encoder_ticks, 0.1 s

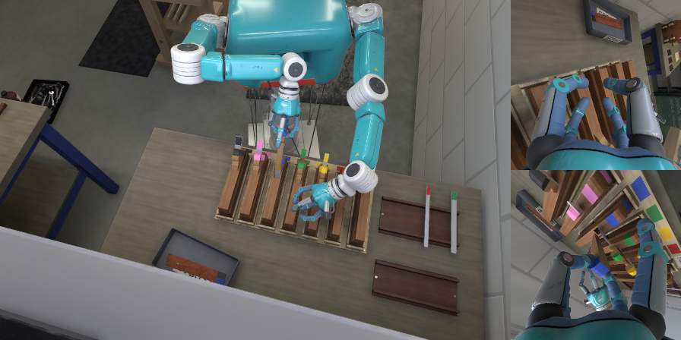R joints 117 35 -81 108 84 -94 22, 449 -45 215, 55 -17 -82, 27 96 -1, 11, tips 0 -11 121, 75 0 122, 0 13 121, -75 0 122. L joints 93 12 -46 15 -73 71 -56, 673 -9 155, 16 -75 -65, 29 -59 75, 33, tips 0 23 123, 23 0 123, 0 -23 123, -23 0 123. Torso joints 391. Base. Camera 998 -87 1126, -43 -5 -90, 3 100 -7
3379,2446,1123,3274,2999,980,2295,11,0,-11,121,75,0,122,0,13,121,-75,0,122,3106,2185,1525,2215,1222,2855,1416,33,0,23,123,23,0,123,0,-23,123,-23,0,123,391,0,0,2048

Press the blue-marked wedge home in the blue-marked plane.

3372,2441,1116,3280,2988,984,2305,0,0,16,100,75,0,122,0,-26,80,-75,0,122,3107,2184,1525,2212,1222,2856,1415,32,0,23,123,23,0,123,0,-23,123,-23,0,123,391,0,0,2048
